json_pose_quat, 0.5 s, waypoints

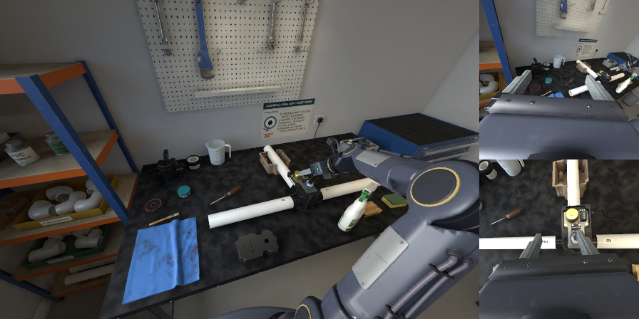R 520 -446 261, 63 13 -76, 11 -99 -8, 70. L 282 363 504, 86 -47 -19, -46 -88 10, 110. Base. Camera 55 -20 744, 78 -18 -60, -23 -97 0
{"right": {"position": [0.520, -0.446, 0.261], "rotation": [0.057, -0.938, -0.040, -0.340], "gripper": 0.070}, "left": {"position": [0.282, 0.363, 0.504], "rotation": [0.191, 0.755, -0.151, 0.609], "gripper": 0.110}, "base": [0.000, 0.000, 0.000]}

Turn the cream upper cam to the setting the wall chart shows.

{"right": {"position": [0.508, -0.479, 0.241], "rotation": [-0.007, -0.951, 0.020, -0.309]}, "left": {"position": [0.282, 0.362, 0.503]}}
